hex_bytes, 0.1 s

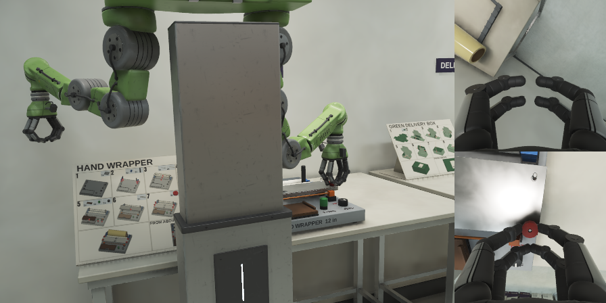R 389 351 1379, -1 100 0, 91 1 41, 20, tips 19 -18 146, 18 18 146, -18 5 142, -18 -5 141. L -658 150 1340, 0 100 0, -61 0 -79, 14, tips 18 15 131, 18 -15 131, -18 -15 130, -18 15 131. Base. Camera 462, -1 15 99, 100 4 0

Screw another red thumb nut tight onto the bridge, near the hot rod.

7FF7E5800801803978F53800800800800800800800800800800800800800800800800800800E41800800800800800800800800800800800800800800800
